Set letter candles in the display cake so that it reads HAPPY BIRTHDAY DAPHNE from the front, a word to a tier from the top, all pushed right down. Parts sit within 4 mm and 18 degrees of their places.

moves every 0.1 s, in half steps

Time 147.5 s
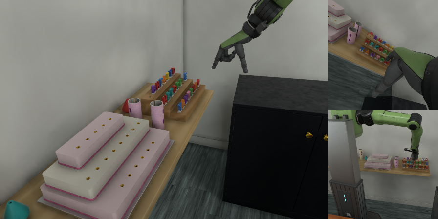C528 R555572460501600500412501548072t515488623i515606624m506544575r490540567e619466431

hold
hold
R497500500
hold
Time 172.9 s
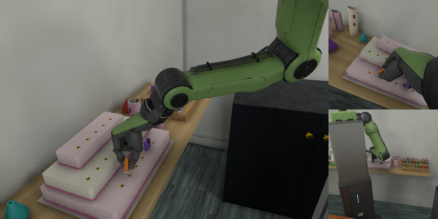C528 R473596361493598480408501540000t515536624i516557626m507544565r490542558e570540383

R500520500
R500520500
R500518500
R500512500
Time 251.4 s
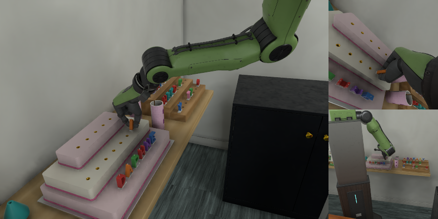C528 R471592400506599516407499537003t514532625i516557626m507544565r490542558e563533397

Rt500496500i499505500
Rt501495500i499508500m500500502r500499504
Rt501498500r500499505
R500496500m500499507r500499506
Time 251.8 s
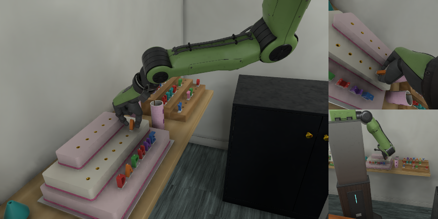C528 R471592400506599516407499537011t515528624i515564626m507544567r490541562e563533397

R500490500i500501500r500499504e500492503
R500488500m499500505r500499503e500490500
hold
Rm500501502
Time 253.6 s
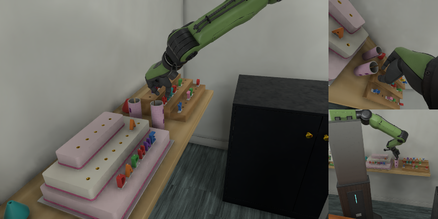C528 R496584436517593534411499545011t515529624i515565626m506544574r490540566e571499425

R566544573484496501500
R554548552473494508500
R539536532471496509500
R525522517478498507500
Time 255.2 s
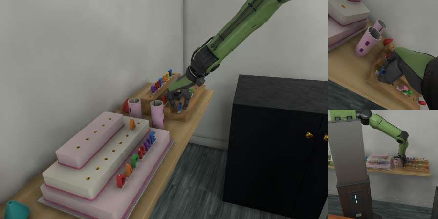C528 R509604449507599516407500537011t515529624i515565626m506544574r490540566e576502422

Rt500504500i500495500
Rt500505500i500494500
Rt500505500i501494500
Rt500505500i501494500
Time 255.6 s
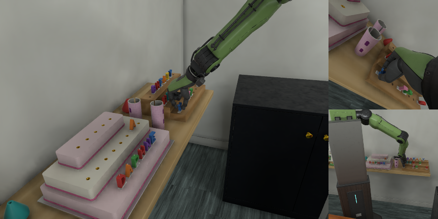C528 R509604449507599516407500537004t515532625i515560626m506544574r490540566e576502422

Rt500505500i501494500
Rt500505500i501494500
Rt500504498i500495498m500500499
Rt501508497i501492496m500500497r500501498
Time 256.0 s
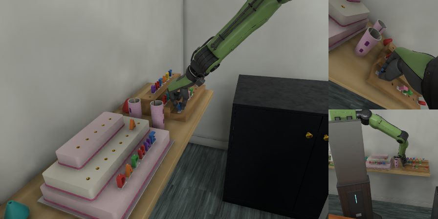C528 R509604449507599516407500537000t515535625i516556627m506544574r490540566e576502422

Rr500500497
Rt501510497i502491497m500500497r500500497
Rt501509498m500500497r500500497
Rm500500497r500500497
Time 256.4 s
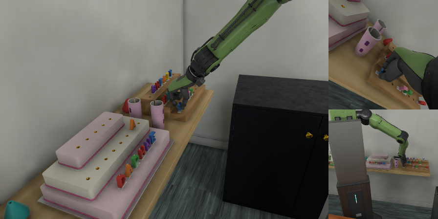C528 R509604449507599516407500537000t515536624i517556626m506544570r490540562e576502422

hold
R500498500m500500497r500501497
R500490500e500490500
R500474500e500474500
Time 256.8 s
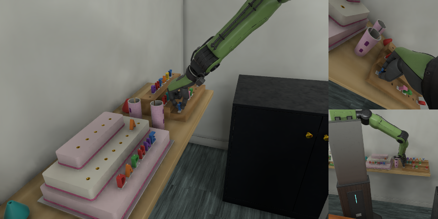C528 R509603449507599516407500537000t515536625i517556626m506544567r490541558e576501423

R501458498m500501498r500501499e499458502
R501454498e499454502
R501460498e501460498
R500472500e501474496
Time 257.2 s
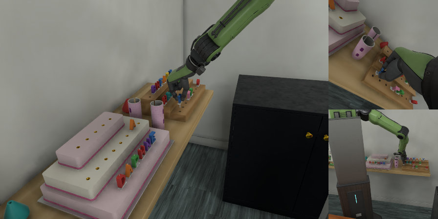C528 R509594449507598516407501537000t515536625i517556626m506545565r490542557e576492423

hold
hold
hold
hold
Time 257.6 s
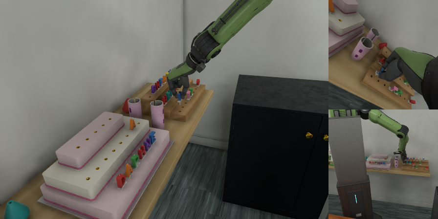C528 R509593449507599516407500537000t515536625i517556626m506545565r490542557e576490422

hold
R495482489501498498500
R490464476501498496500
R479458446503498495500
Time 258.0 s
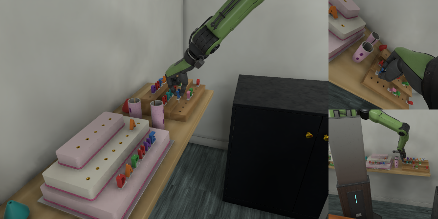C528 R507588445509598517407502536000t515536625i517556626m506545565r490542557e575486425

R468462417506496495500
R463468396504498498500
R458474390502504501500t502509497
R442476401501506506500
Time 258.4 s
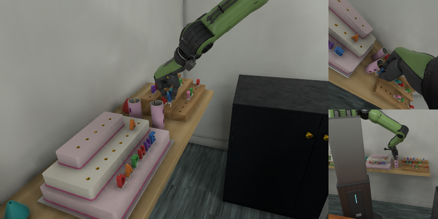C528 R498582423509598519407502537000t515536625i517556626m506545565r490542557e576491422

R422476416500508507500
R411476435500508507500
R410476451499506504500
R424480466500504503500
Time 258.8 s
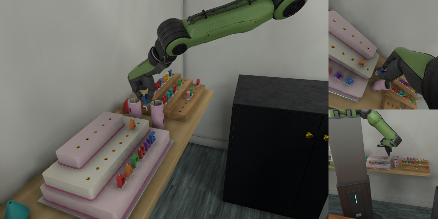C528 R479576410506598519409498542000t516536624i517556626m506545565r490542557e571509409

R446484477499504502500
R474490489
hold
R502500501
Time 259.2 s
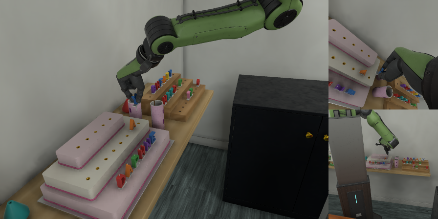C528 R474575408506598519410497543000t516536624i517556626m506545565r490542557e565515404

hold
hold
R499522502498498499500
R500542503497498498500
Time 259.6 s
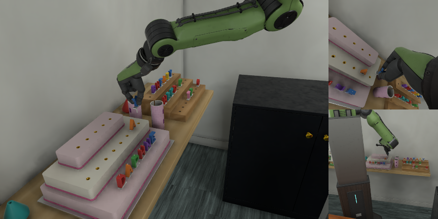C528 R474578408507598518410498543000t516536624i517556626m506545565r490542557e565515403

R500544503496498499500
R499536502497496500500
R499528502
R500522500498498499500
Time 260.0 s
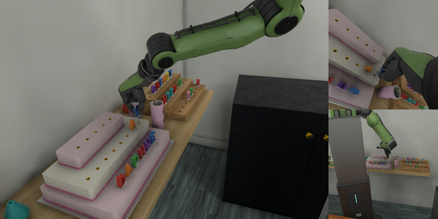C528 R474586409507598516409499541000t516536624i517556626m506545565r490542557e565518400

R501520498498498499500
R500522500500496500500
R499520502
R500518500500498500500
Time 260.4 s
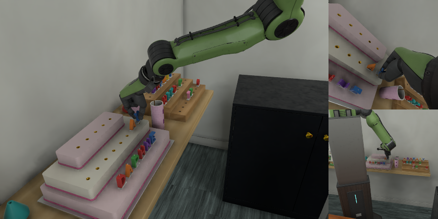C528 R474590409507599516408500539000t516536624i517556626m506545565r490542557e564519398

R500512500
R500504500500500500500
hold
hold
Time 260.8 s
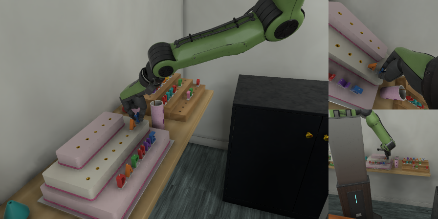C528 R474591408507599516408500539000t516536624i517556626m506545565r490542557e564520397

hold
hold
Rt501505499i500496499
R500498500t499500500i500499500
Rt500498500i500501500
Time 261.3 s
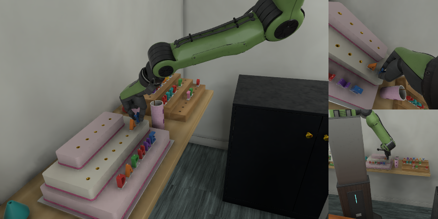C528 R474591408507599516408500539000t516535625i517557626m506545565r490542557e564520397

R500498500t500497500i500502500
R500496500t501497500i500504500
R498492499t500494500i499508500m500500502r500499502
R500474497500504500500t500496500m500498504r500499505
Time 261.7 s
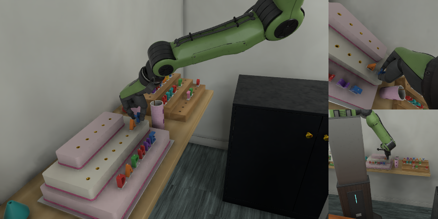C528 R474590409507599516408500539007t516531625i516561626m506545565r490542558e564520398

R507456500502506501500i499504499m500500503r500499506
R541456514502500504500m500500502r500499505
R578472528502492504500m500500502r500499504
R605502539496486502500m500500502
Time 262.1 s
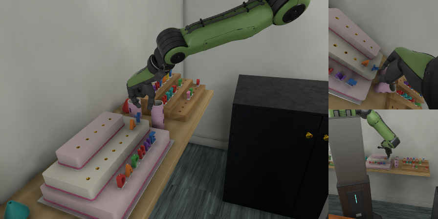C528 R482582412504598517408497538011t515528625i516565625m506544569r490540565e572510408

R616528550491482499500m500500502
R612538566487482494500m500500502
R600536580487486494500m500500502
R590528595487494494500m500500502
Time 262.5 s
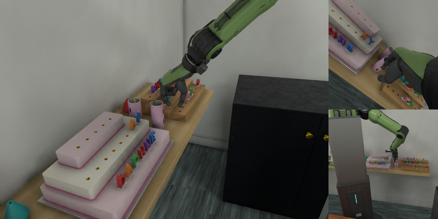C528 R506589426506599510404503526011t515528625i516565625m506544572r490540566e580489422

R586520604486500495500m500500502
R584514607487504498500m500500502
R582506609488508499500
R582496609490512500500
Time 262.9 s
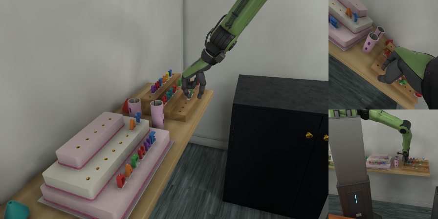C528 R524592449508600500404508528011t515528625i516565625m506544574r490540566e578481427

R585490606490516503500
R584484600494520505500
R581480591497522505500
R567480571499518504500
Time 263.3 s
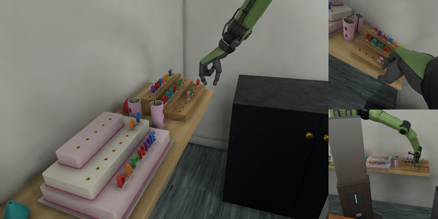C528 R542589471505600493409507541011t515528625i516565625m506544574r490540566e579482426

R547484548502514504500
R524492524
R507498507
hold
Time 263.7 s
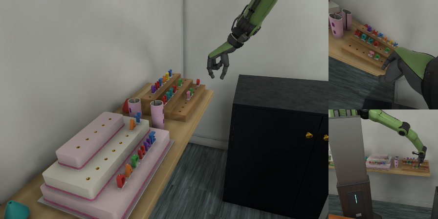C528 R549586478502600493412505547011t515528625i516565625m506544574r490540566e579484424

hold
hold
hold
B500500509
B500500526
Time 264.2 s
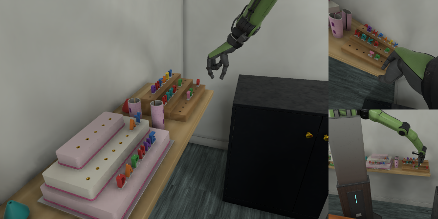C528 R547586478502600494411505546011t515528625i516565625m506544574r490540566e578484424

B500500544
R494500498 B500500556
B500500563
B500500565
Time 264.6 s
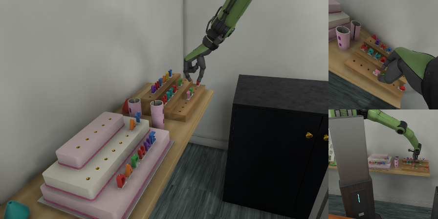C528 R525587473503600494406505534011t515528625i516565625m506544574r490540566e560484424

R500498500 B500500559
B500500548
R502500501 B500500533
R503500502 B500500516
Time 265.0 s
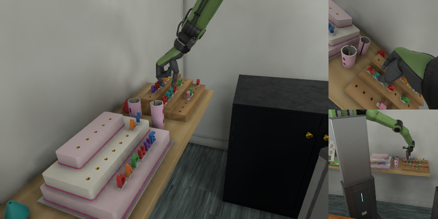C528 R497586462504600495402505517011t515528625i516565625m506544574r490540566e543484420

R505502503
hold
hold
hold
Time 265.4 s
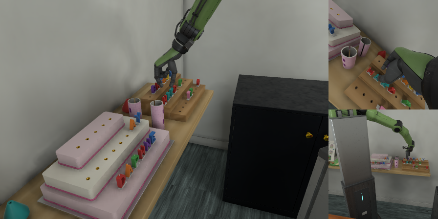C528 R497587462505600495401505516011t515528625i516565625m506544574r490540566e543485420

R500498497
hold
hold
R500506500502504501500
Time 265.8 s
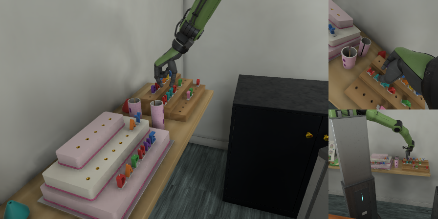C528 R497586462505600494401506516011t515528625i516565625m506544574r490540566e543484420

R501516498503510500500
R503526500504516501500
R503532500505520503500
R503536500505518503500
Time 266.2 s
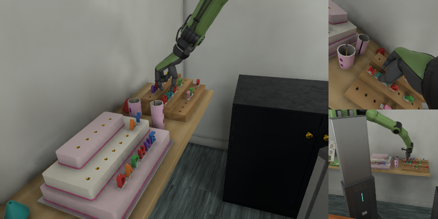C528 R497592462503600496404504527011t515528625i516565625m506544574r490540566e544489418

R500536500507516505500
R500532500505514503500
R501526498503510502500
hold
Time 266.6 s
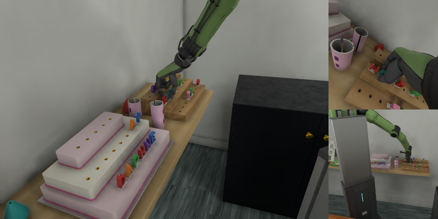C528 R497599462500600499407500537011t515528625i516565625m506544574r490540566e544496414

R500504500
hold
hold
R500500500500500500500t500505499i500497500
Rt500506499i500496500
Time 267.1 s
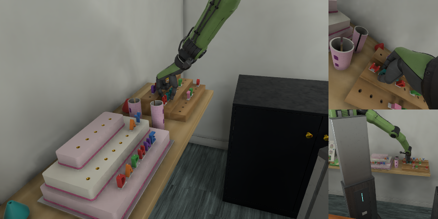C528 R497599462500600500407500537010t516529625i516565625m506544574r490540566e544497413

Ri500496500
Rt499503500i500496500
Rt499502500i500496500
Rt499503500i500496500
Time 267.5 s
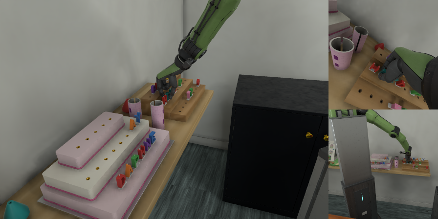C528 R497599462500600500407500537002t515535624i516559625m506544574r490540566e544497413

Rt500503500i500495500
Rt500499500i500499500
Rt501504499i501495498m500500499r500500499
Rt501507498i501494497m500500497r500500497
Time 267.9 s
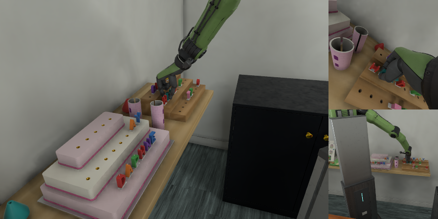C528 R497599462500600500407500537001t515534624i516558626m506544574r490540566e544497413

R500498500
R500486500498496499500t501507498i501494499m500500497r500500497
R499468502495490497500m500500497r500500497
R498446503492480494500i501494498m500500497r500500497
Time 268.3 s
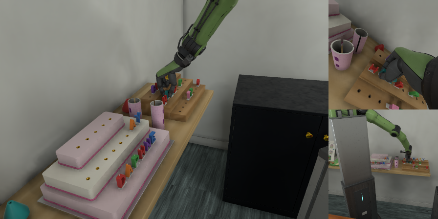C528 R497596462501600499406502534000t515536624i516557626m507544570r490540562e544493416

R493430500490470493500m500500497r500500497
R464434482487474494500
R432450455485484494500m500500497r500501498
R421476421485498494500
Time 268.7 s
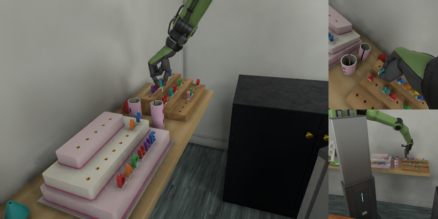C528 R490583457507599490402508516000t515536624i516557625m507544567r490540559e539479423

R427500395486510495500
R440510380491512496500m500500499r500502499
R452506374
R456500381507500500500
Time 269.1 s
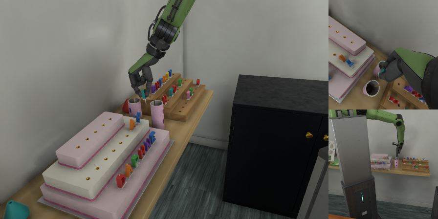C528 R476584432509598483403513522000t515536624i516557625m507544565r490542557e533472424

R456490396522494503500
R456478406537492504500
R460464411544494507500
R467452401535504510500
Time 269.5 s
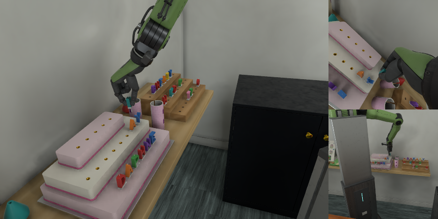C528 R467579411506600508402504520000t515536624i516557625m507544565r490543557e530473424

R472444387524512512500
R473444381509518511500
R474446380495520511500
R476448381487522508500
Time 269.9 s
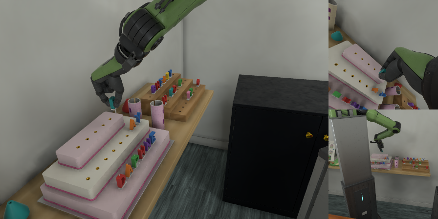C528 R461567386499599515405494531000t515536624i516557625m507544565r490543557e537491417

R478450389484520506500
R483460410485516504500
R489470436486510502500
R496484468492506501500
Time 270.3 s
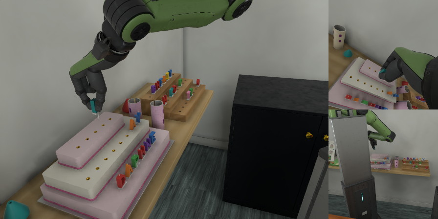C528 R457558366497600505410495543000t515536624i516557625m507544565r490543557e537509403

hold
R500502500
R500502500
hold
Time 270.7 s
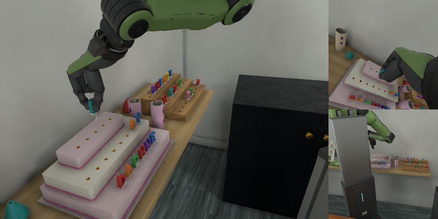C528 R457557365497600503410496544000t515536624i516557625m507544565r490543557e537510402

hold
R500504500
R500516500e500516500
R500534500e500534500
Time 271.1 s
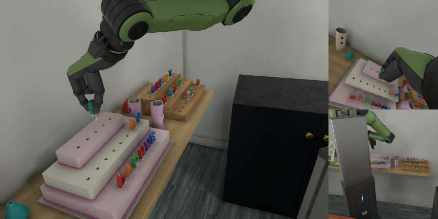C528 R457558365497600503410496544000t515536624i516557625m507544565r490543557e537511402

R500548500e501544498
R501552498e502546497
R501550498e502546497
R501546498e501544498
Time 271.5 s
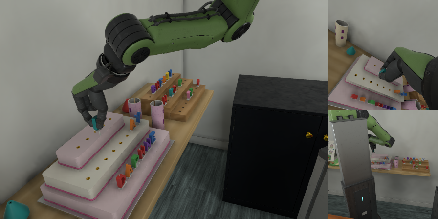C528 R457570365497600503410496544000t515536624i516557625m507544565r490543557e538522402

R501536498e499542502
R501522498e498530503
hold
hold
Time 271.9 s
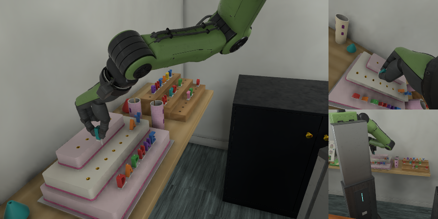C528 R457575365497600503410496544000t515536624i516557625m507544565r490543557e537528402

hold
R500500500
hold
R499512502
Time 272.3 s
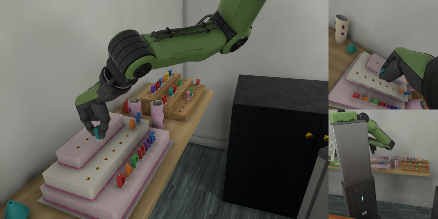C528 R457575365497600503410496544000t515536624i516557625m507544565r490543557e537528402

R502534501497498498500
R502544501496496495500
R500540500
R500532500497496498500
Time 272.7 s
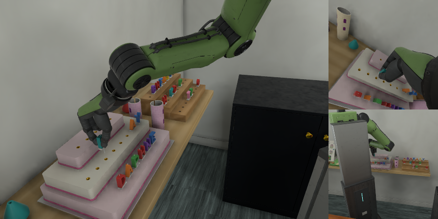C528 R458582365499600502410498543000t515536624i516557625m507544565r490543557e540530399

R500526500
R499522502498496499500
R499520502
R500522500498498499500
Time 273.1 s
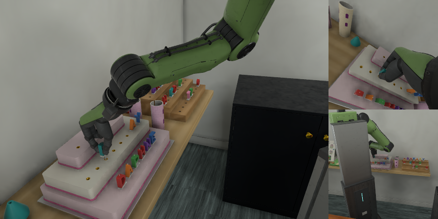C528 R457588365500600500408500540000t515536624i516557625m507544565r490543557e541531398

R500522500498496499500
R500516500
hold
hold
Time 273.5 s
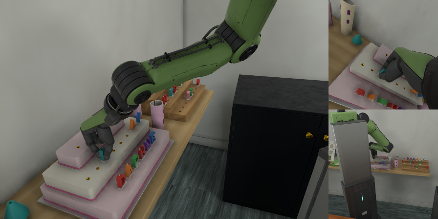C528 R457592365501600499408501539000t515536624i516557625m507544565r490543557e542532397

hold
Rt501504499i500497499
R500498500t500499500i500499500
Rt500498500i500501500
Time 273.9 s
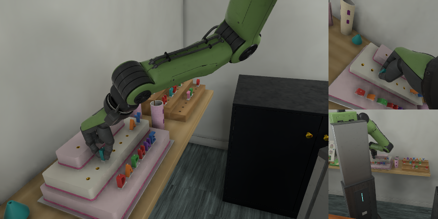C528 R457591365501600499408501539000t515535624i516557625m507544565r490543557e542532397

Rt500497500i500503500
Rt500497500i500504500
Rt500496500i499505500m500500502r500499502
Ri499504500m500501504r500499505
